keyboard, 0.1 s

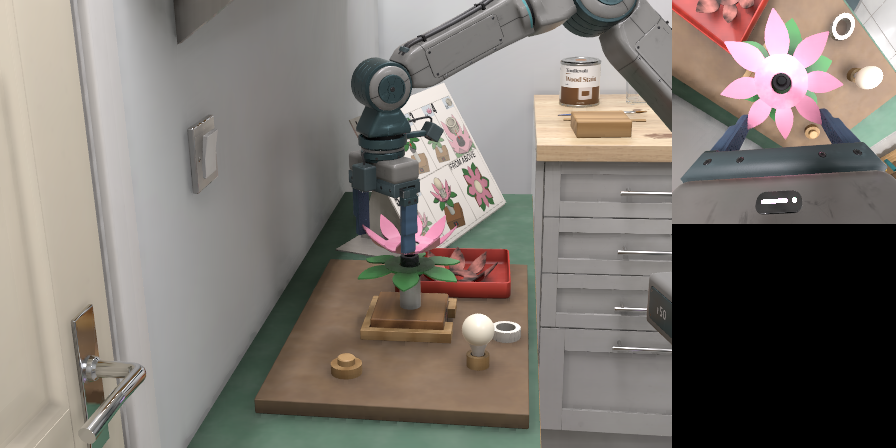R 55 457 1340, 0 100 0, 57 0 -82, 100. Camera 634, -1 31 95, 100 4 0

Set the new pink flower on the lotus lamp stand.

> f3 x4
